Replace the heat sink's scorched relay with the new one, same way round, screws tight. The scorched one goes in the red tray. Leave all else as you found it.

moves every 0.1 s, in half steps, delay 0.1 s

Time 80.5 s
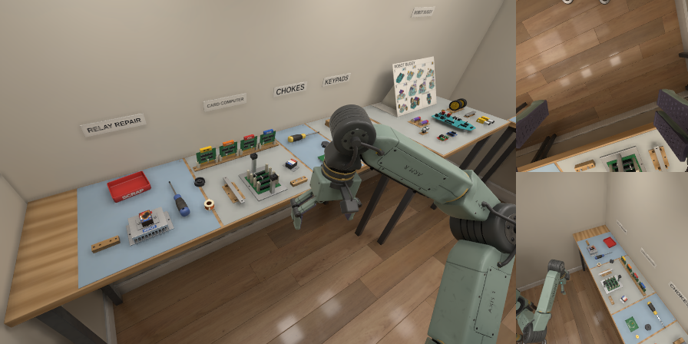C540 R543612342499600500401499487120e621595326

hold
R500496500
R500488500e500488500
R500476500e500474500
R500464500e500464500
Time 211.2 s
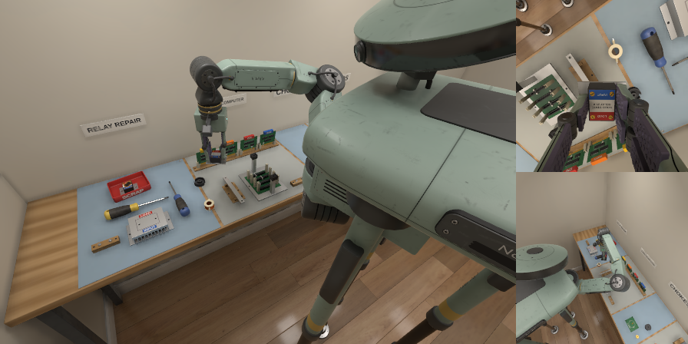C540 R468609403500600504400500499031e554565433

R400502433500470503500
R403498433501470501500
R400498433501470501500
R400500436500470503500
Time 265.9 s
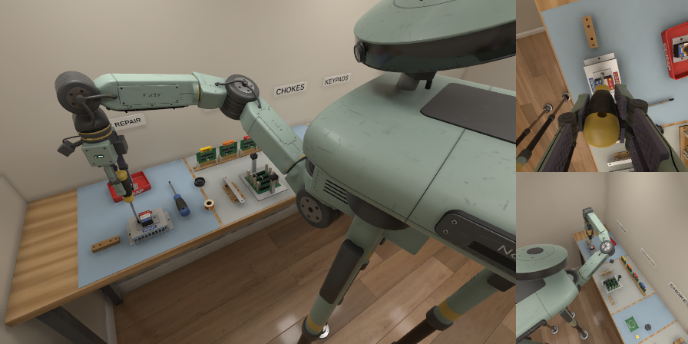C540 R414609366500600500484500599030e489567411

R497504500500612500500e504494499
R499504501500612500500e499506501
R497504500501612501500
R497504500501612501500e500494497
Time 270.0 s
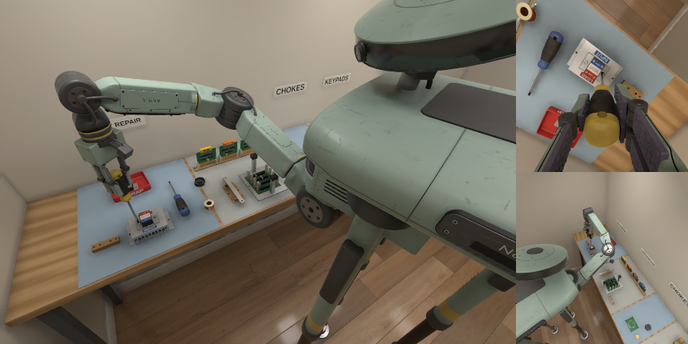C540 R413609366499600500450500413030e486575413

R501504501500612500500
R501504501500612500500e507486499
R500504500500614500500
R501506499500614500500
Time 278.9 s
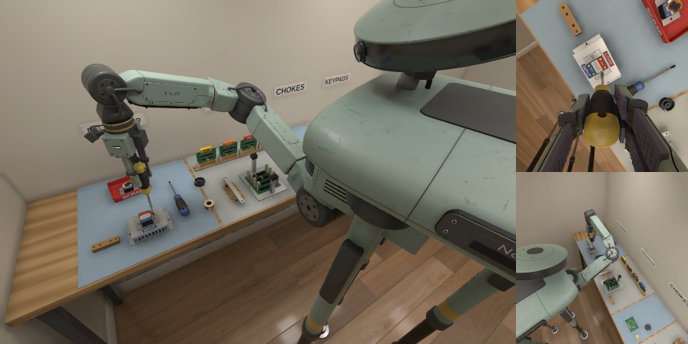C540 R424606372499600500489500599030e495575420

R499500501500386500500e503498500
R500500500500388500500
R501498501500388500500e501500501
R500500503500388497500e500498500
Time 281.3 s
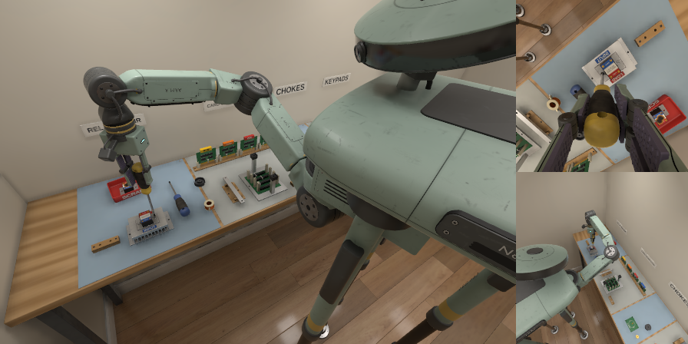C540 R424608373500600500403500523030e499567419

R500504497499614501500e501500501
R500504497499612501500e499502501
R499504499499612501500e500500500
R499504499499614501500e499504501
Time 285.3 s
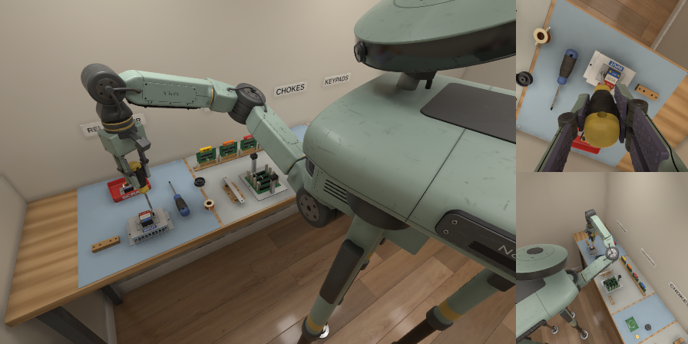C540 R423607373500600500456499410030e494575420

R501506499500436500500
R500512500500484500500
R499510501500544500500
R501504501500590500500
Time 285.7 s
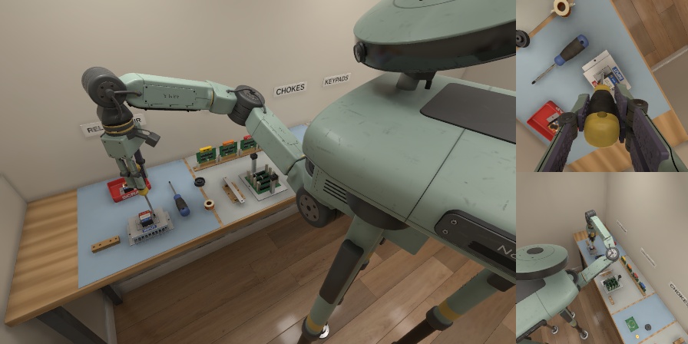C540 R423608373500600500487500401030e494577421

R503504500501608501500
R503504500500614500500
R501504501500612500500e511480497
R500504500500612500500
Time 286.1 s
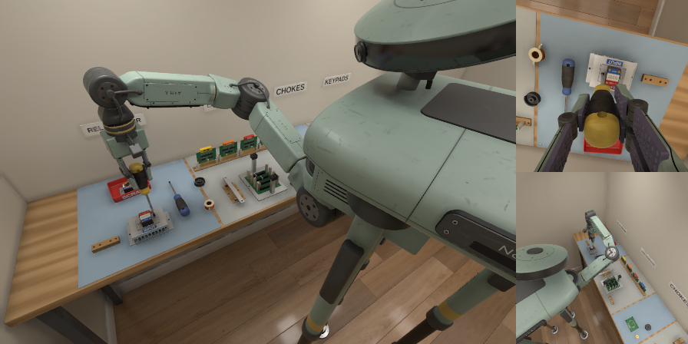C540 R424608373500600500419500441030e497571420

R501504499500614500500
R501504499500610500500e507488499
R501504499500614503500e506492500
R501504499499612501500e500504503
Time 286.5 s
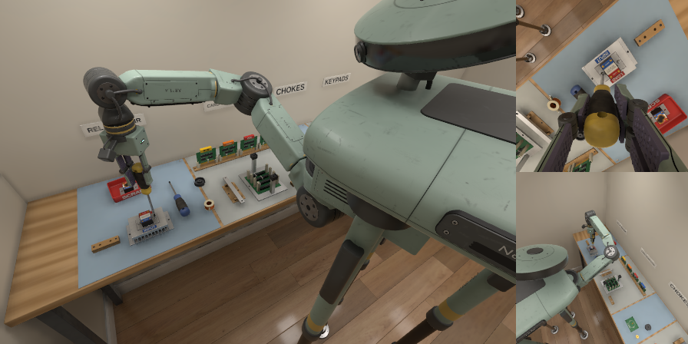C540 R424608372500600500403500523030e499567419

R499504499499614501500e501500501
R499504499500610500500e497508503
R499504499500612503500
R499504499500612503500e500504503
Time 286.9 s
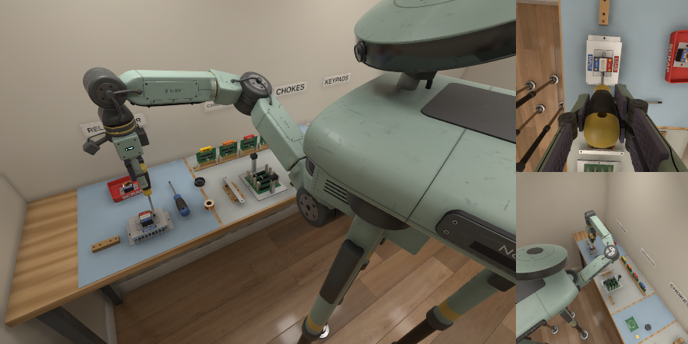C540 R424608372500600500454500589030e498567419

R499504499500612503500
R496504499500614500500e497506500
R497504500499614501500e499504501
R497504500501614501500e496508501
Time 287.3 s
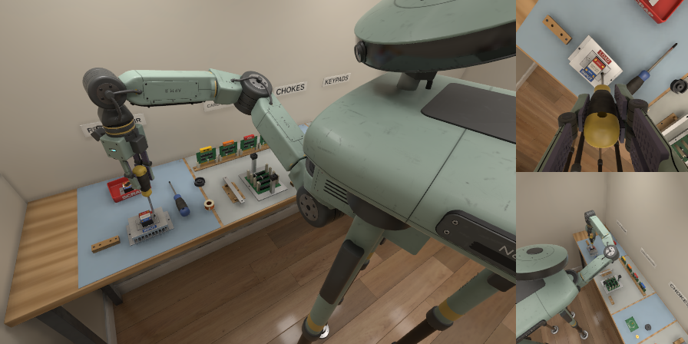C540 R424608372500600500536500593030e499567419

R497504500501614501500
R496504501501612501500e503492497
R497504503500612503500e496510504
R497504503501606501500e497508503
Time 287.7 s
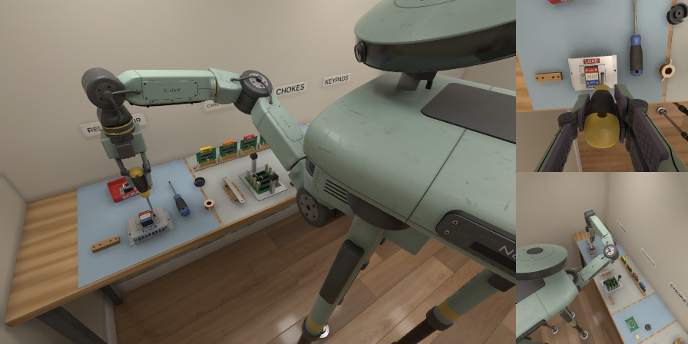C540 R424608372500600500594500534030e499566418

R499504501501566501500
R499504501501524501500
hold
hold
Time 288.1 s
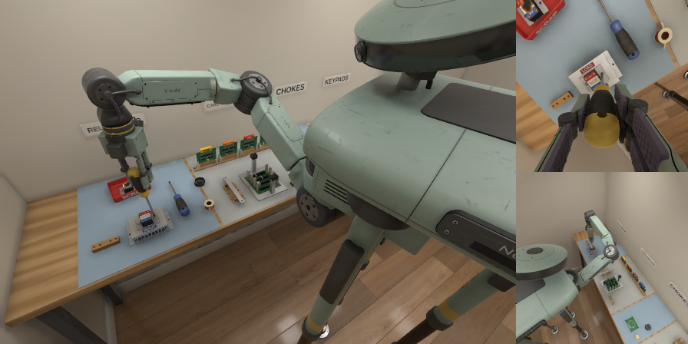C540 R424608372500600500600500494030e498566419

R499494501
R500488500501492501500
R500488500501452501500
R501494499500408500500
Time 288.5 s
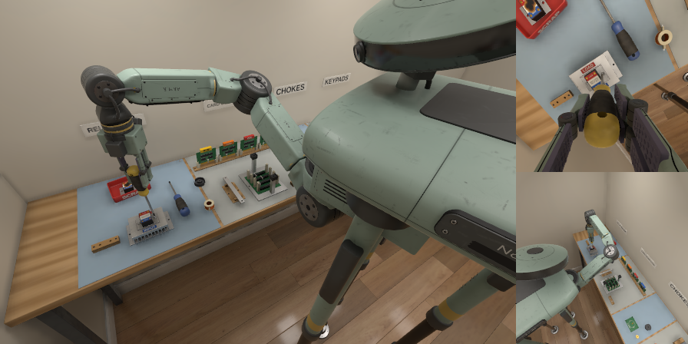C540 R423607372499600500600501501030e498566418

R501498499500392497500
R503500500501388499500
R503500500500386500500e485538507
R501500501500388500500e489530506
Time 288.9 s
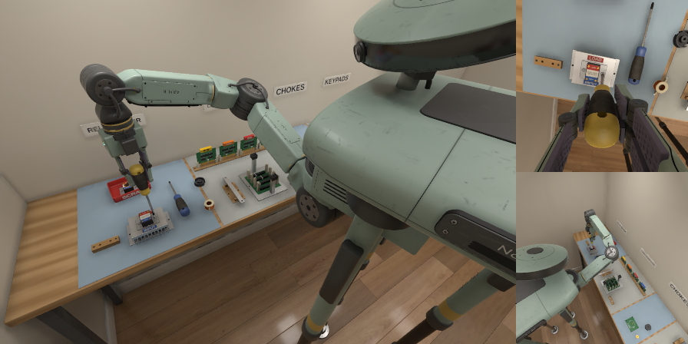C540 R424607372499600500568500574030e496571420

R501502501501388499500e499506501
R501500501501388499500
R501498501500386500500e504494501
R501500501499386499500
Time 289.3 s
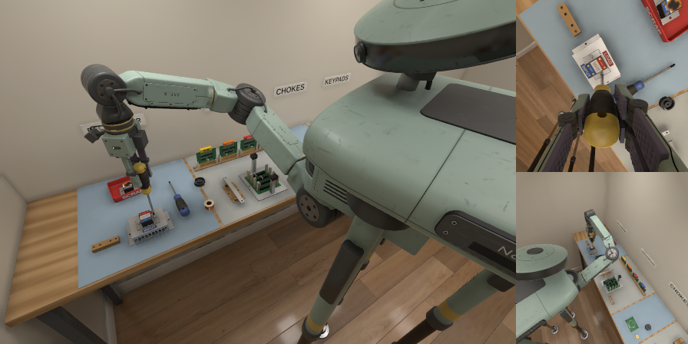C540 R424607372499600500488500599030e494575420

R501500501501388499500e503494500
R499502501500388500500e503496500
R499500501500390500500e503496500
R499500501500388500500e500498500
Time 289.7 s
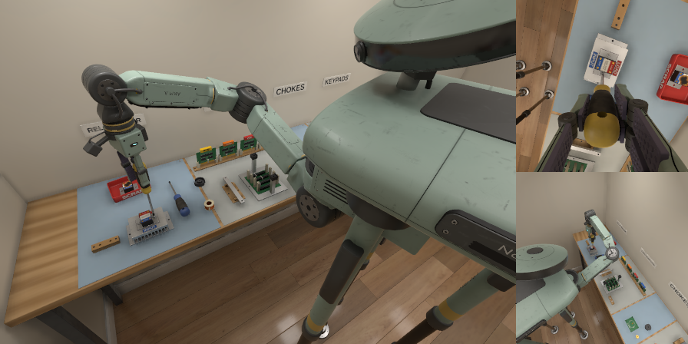C540 R424607372499600500418499557030e495574421

R499498501501386499500
R499500501501384499500e499500499
R499500501500388497500
R499500501500386500500e501496499
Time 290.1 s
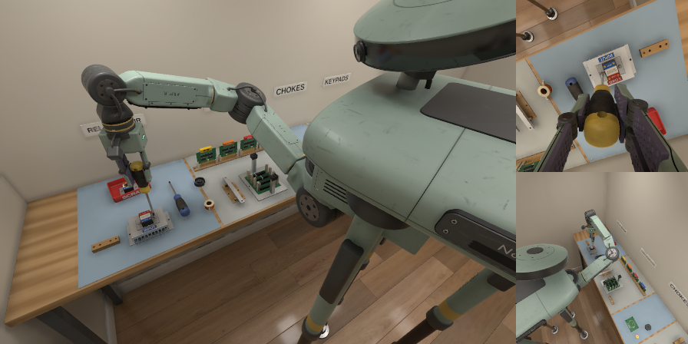C540 R424607373500600500403500474030e495575421

R497500500500390500500e503494500
R500500500500386500500
R499500499500388500500e499498499
R499502499501394499500
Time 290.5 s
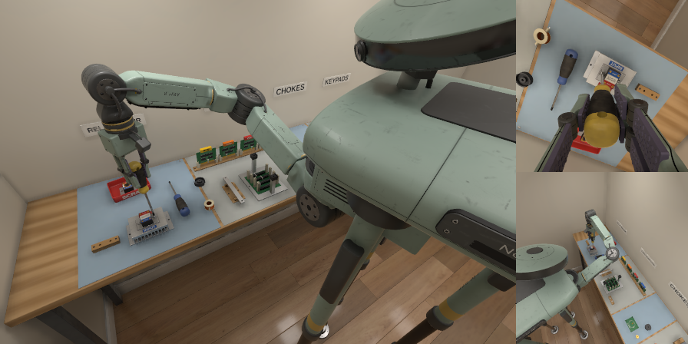C540 R423607372499600500456499410030e494576421

R499506499501436499500
R499512499500484500500
R501510501500544500500e510488501
R501502501499590501500e517472500
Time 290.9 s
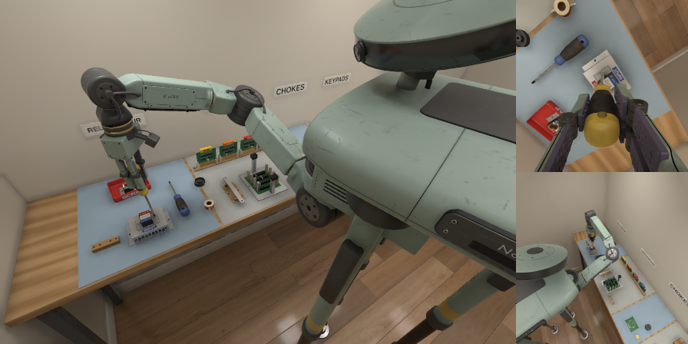C540 R423608372500600500487500401030e494577421

R501502501500610500500
R501504501500612500500e510482498
R503502500500612500500
R503502500500614500500
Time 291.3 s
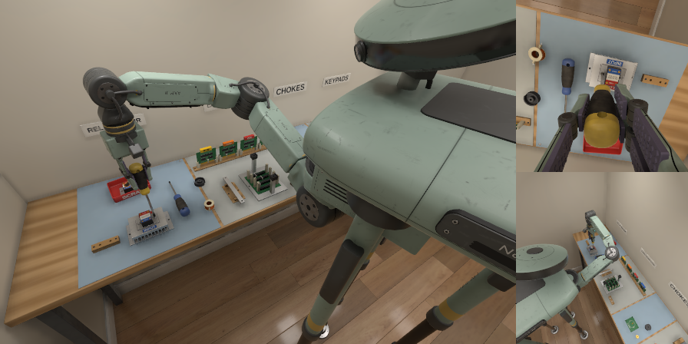C540 R424608373500600500419500441030e497571420

R501502499500612500500
R501504499499610501500e503496500
R501502499499612501500e500504503
R499502499499610501500e497508503
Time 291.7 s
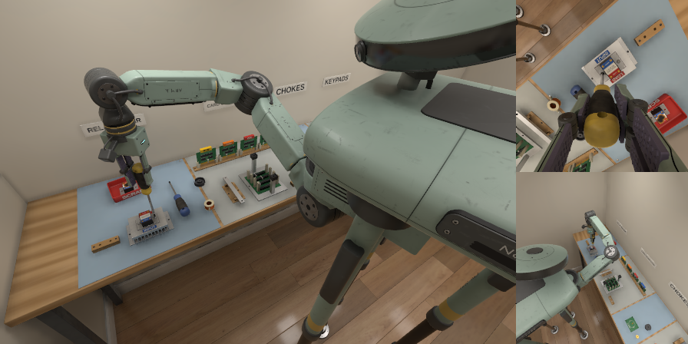C540 R424609372500600500403499524030e499567419

R499502499499610501500
R499502499499612501500e499504501
R499502499500612503500e500506503
R499502499500612503500e499506501
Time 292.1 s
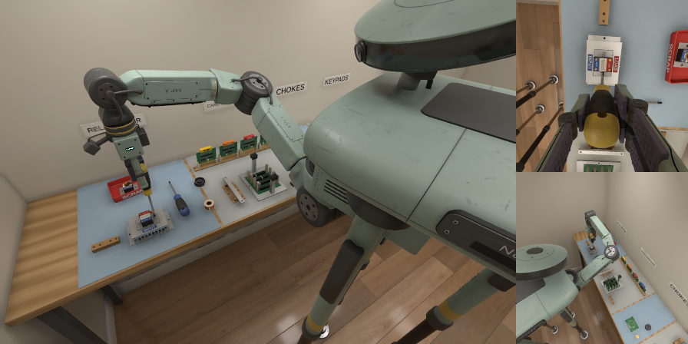C540 R424609372500600500454500589030e499567419

R499502499500614503500e501500501
R497502500500610503500e499504501
R497504500500614503500
R497504500500614503500e500500500
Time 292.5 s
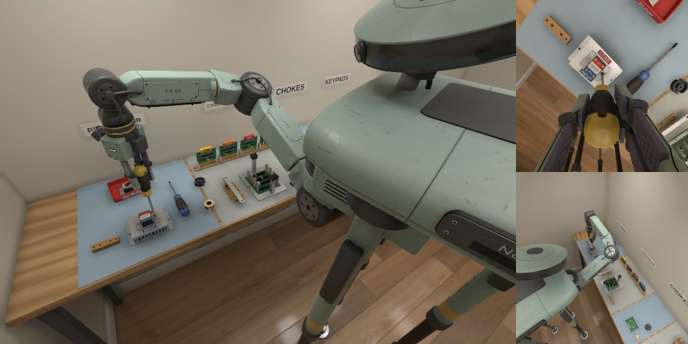C540 R424609372500600500536500593030e498567419

R497502500501612501500e500500500
R494502500500612500500e500496497
R496502501500614500500e496508501
R499502501501604501500
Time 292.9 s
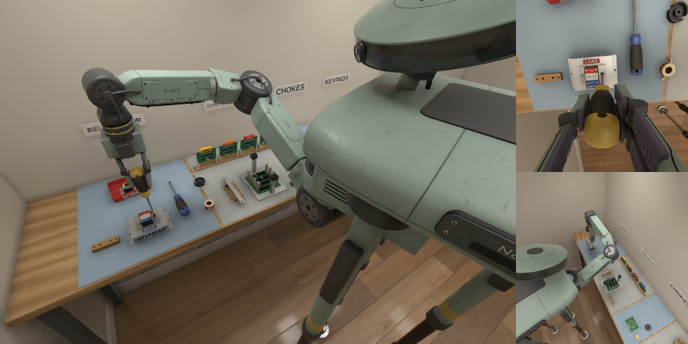C540 R424609372500600500595500533030e499566418

R499502501501562501500e503496500
R499502501501520501500
hold
hold
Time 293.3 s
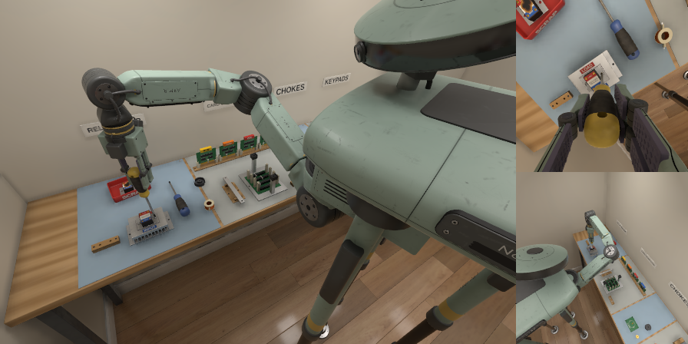C540 R423609372500600500600500494030e498566419

R500494500
R500488500501492501500
R500488500501452501500
R501492499500410500500
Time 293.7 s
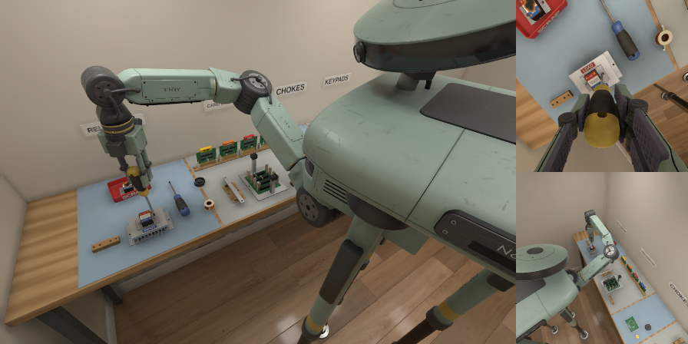C540 R423607372499600500600501501030e499566418

R503498500501392499500
R503500500501388499500
R501500499499388499500
R500500500499386499500
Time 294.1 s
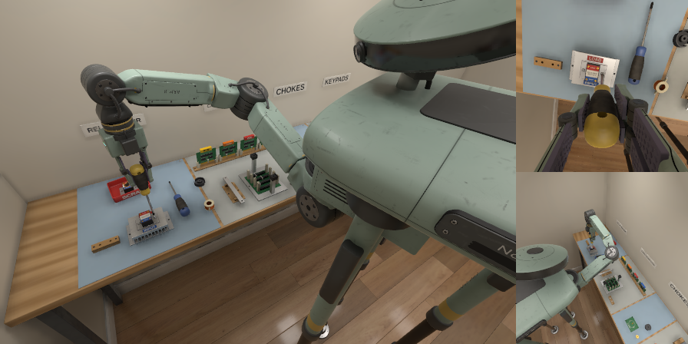C540 R424607372500600500568500574030e496571420

R501500501500388500500e497510503
R501500501500388500500
R501500501500388500500e504496501
R500502503501388499500
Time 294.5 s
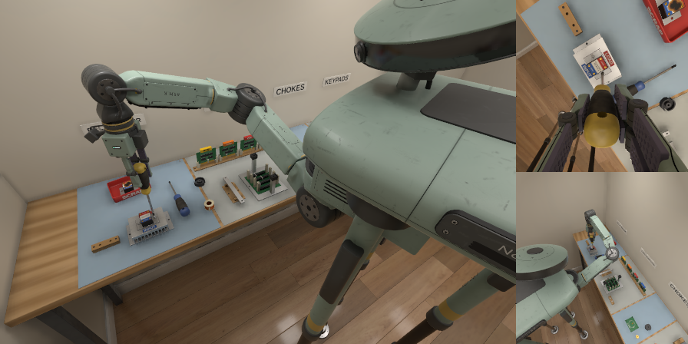C540 R424607372500600499489500599030e494575421

R500500503501386499500e503496500
R500500500500388500500e504496501
R501498501500388500500e500506503
R500500503500388500500e503496500
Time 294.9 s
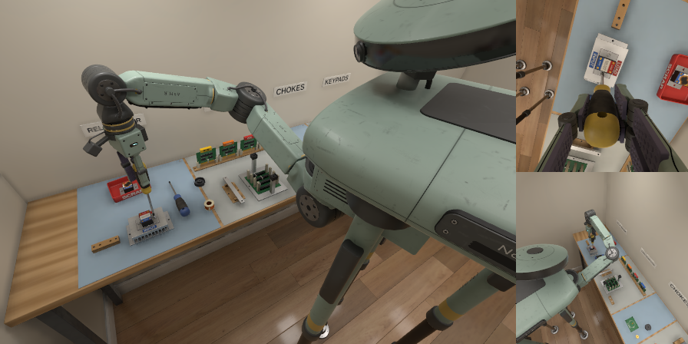C540 R424607372500600500417499556030e495574421

R499500501500388500500
R499498501500388500500e499500499
R497500500501388499500e499498499
R497500500501388499500e494502497
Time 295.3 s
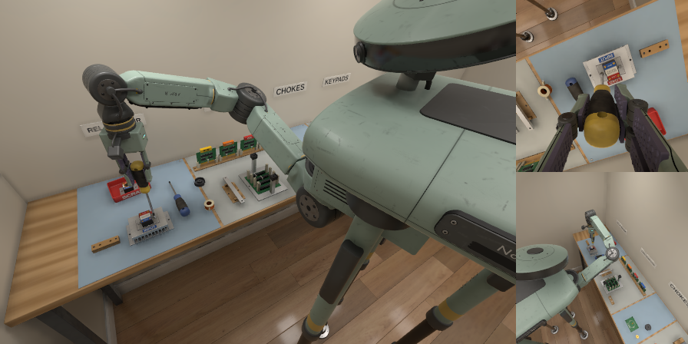C540 R424607373499600500403499475030e495575421

R499500499500388500500e501496499
R499500501500388500500
R500500500500388500500e499498499
R499502499501394499500e500494497
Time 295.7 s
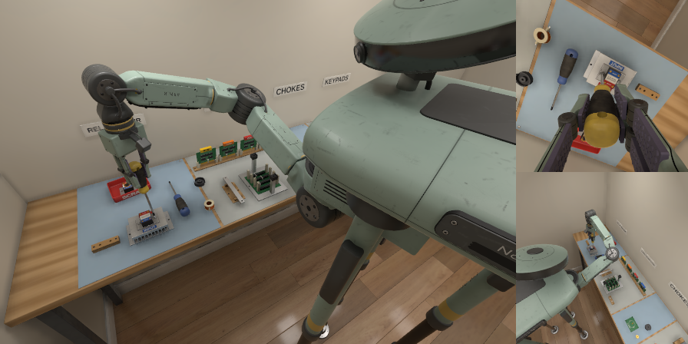C540 R423607373499600500456499410030e495576421

R499506499501436499500
R499512499500486500500
R500510500500544500500
R501504501500590500500
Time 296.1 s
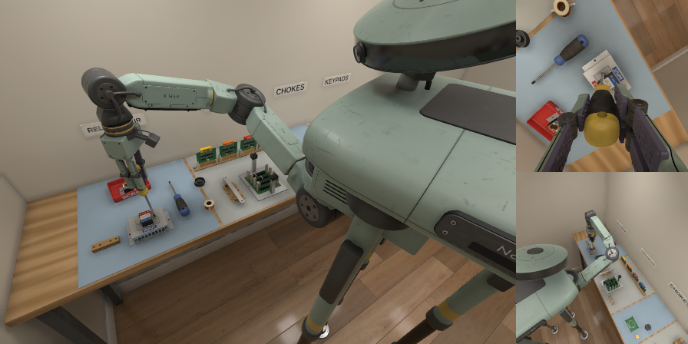C540 R423609372500600500487500401030e494576421

R503502503499608501500
R501502501499610501500e511482500
R501502499500614500500
R501502499500610500500
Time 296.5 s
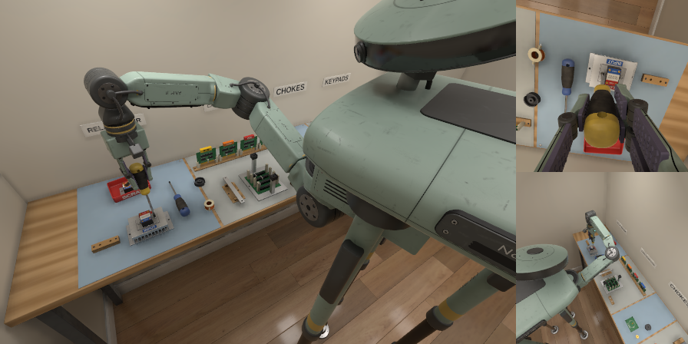C540 R424609373499600500419500442030e497571420

R501502499499612501500e511482497
R501502499499614501500e504496501
R501502499499614501500e501500501
R501502499499612501500e501502501
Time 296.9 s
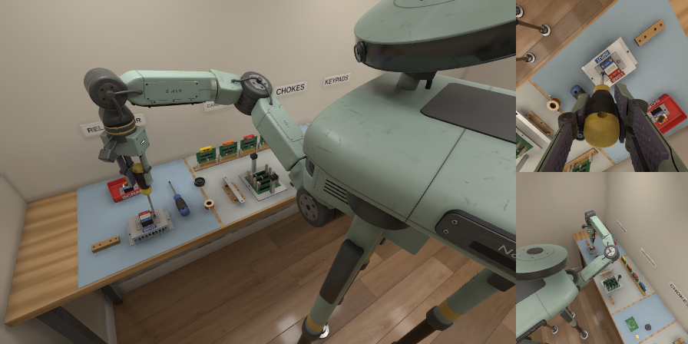C540 R424609372500600501403500524030e499567419

R499502499499612501500e499504501
R499502499499614501500e499502501
R499502499499610501500e499502501
R499502499500612503500e501502501
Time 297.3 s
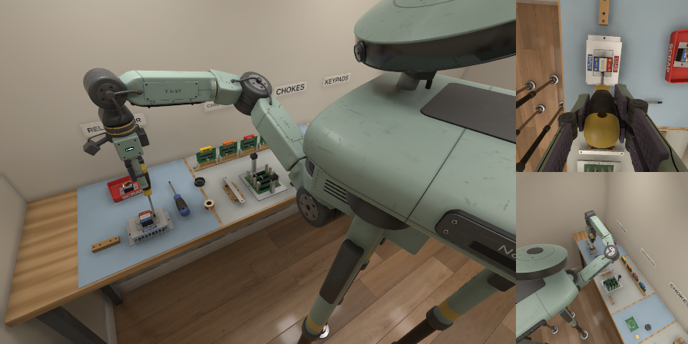C540 R424609372500600500454500589030e499567419

R499502499500612503500e500502500
R496502499500612503500e500500500
R497502500500612503500e499500501
R497502500500612503500e499502501
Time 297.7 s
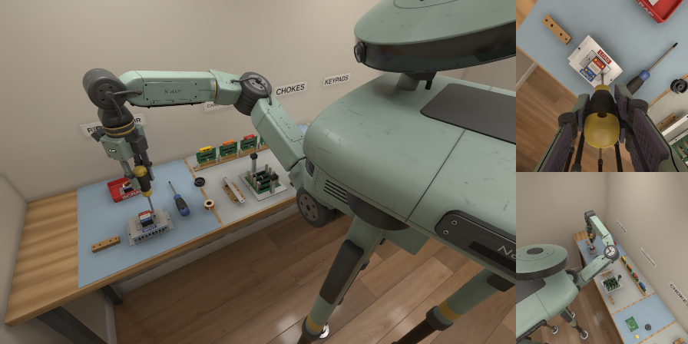C540 R424609372500600500537500593030e498567419

R497502500500612503500
R496502501501612501500e503494497
R496502501501614501500e497510503
R497502503501602501500
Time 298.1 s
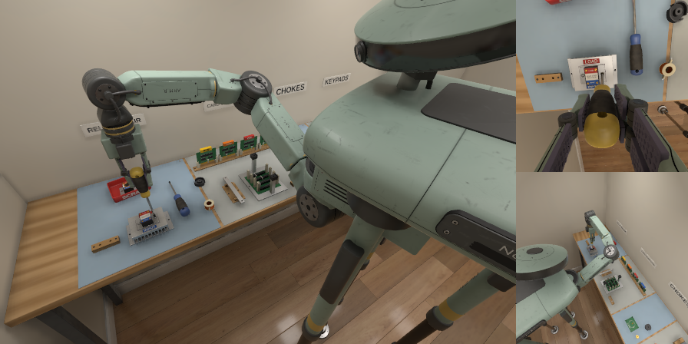C540 R424609371500600500594500533030e498566419

R499502501501564501500
R500502500501524501500
hold
hold
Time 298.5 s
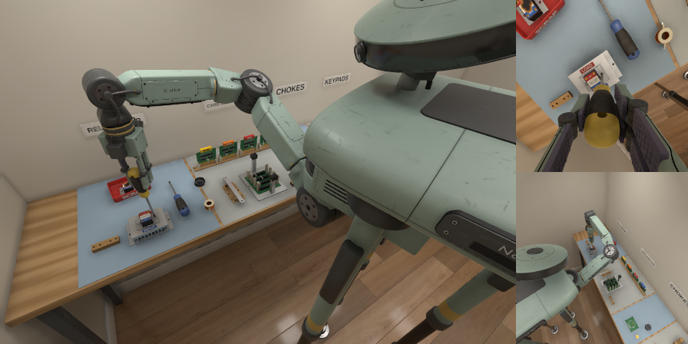C540 R423609372500600500600500494030e499565418

R499494501
R499488501501492501500
R500488500501452501500
R503492497500410500500
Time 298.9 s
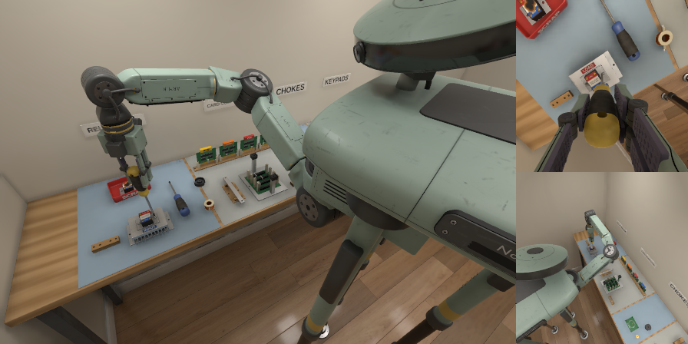C540 R423607372499600500600501502030e499565418

R503498500499392499500e483538511
R503500500501388499500
R501502499501388499500
R501500499500388500500
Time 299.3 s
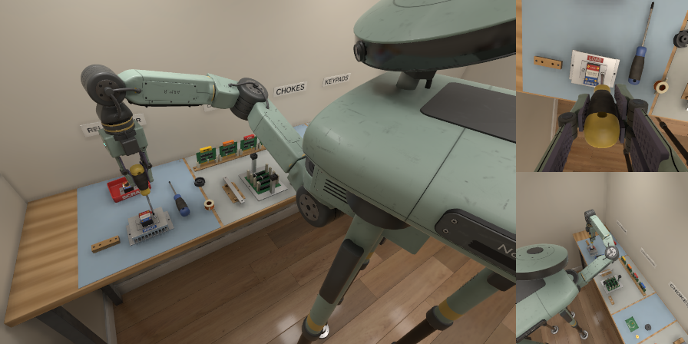C540 R424607372500600500568500573030e496571420

R501500501500386500500e497512503
R501500504500390500500
R501498501500390500500e501500501
R500500500501388499500e501494499
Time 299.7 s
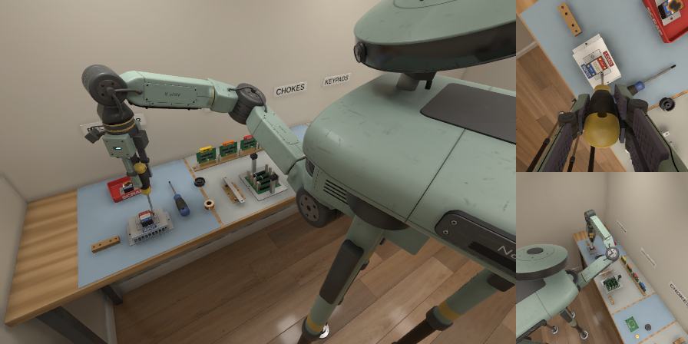C540 R424607372499600500489500599030e495576421

R501500501501386499500e500500500
R500500503499388499500e503496500
R500500503499388499500
R499500501500388500500e503496500
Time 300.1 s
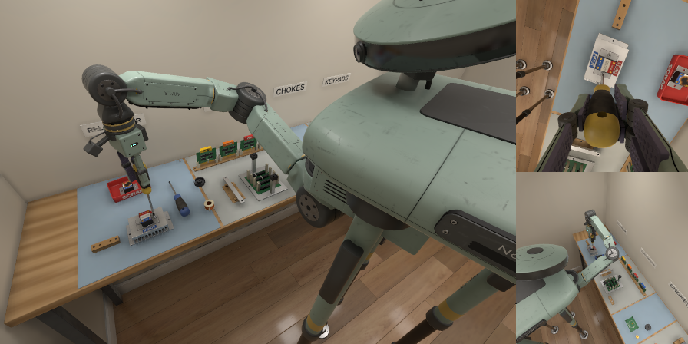C540 R424607372500600500417500556030e495575421

R497500500500388500500
R499498501500386500500e497504500
R499500501500390500500e501494499
R499502501501388499500
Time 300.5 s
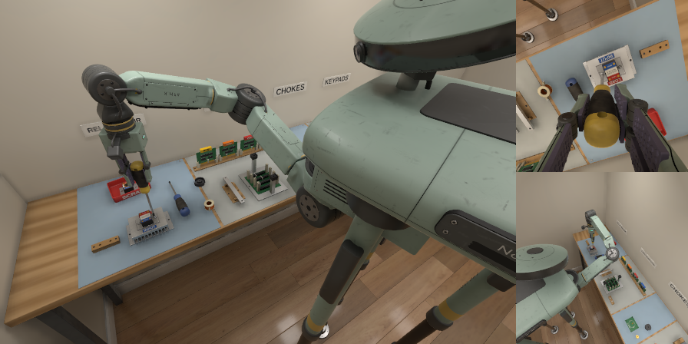C540 R424607373500600500403500475030e495576421

R497500500500386500500e501496499
R499500499500388500500
R500498500500390500500e499498499
R499502499500394500500e501494499
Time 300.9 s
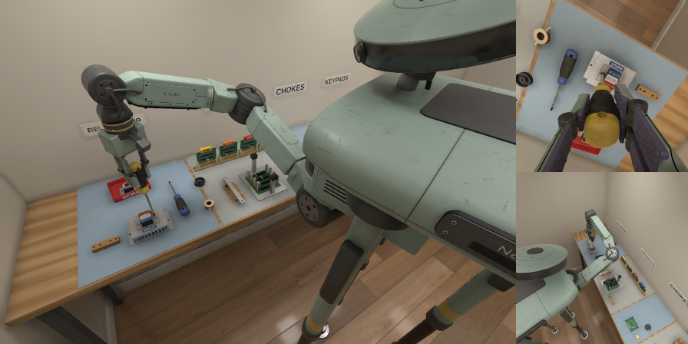C540 R424607373500600500456500410030e494575421

R499508499500434500500
R500512500500486500500
R500510500500544500500
R501504501500590500500
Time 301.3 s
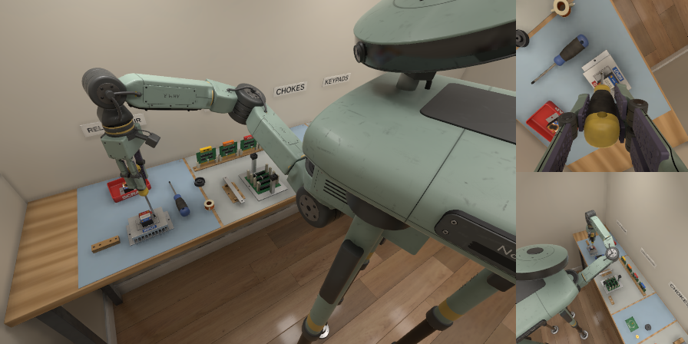C540 R423609372500600500487500401030e495576421

R501504501500608500500
R501504501500612500500e510482498
R503504500500612500500
R501504499500612500500
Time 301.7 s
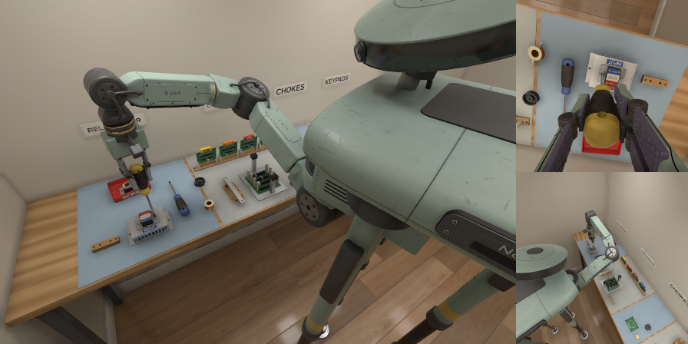C540 R424609373500600500420500440030e497571420

R501504499500610500500e510480496
R501504499500612500500e504494499
R501504499499612501500e501500501
R501504499499612501500e501502501
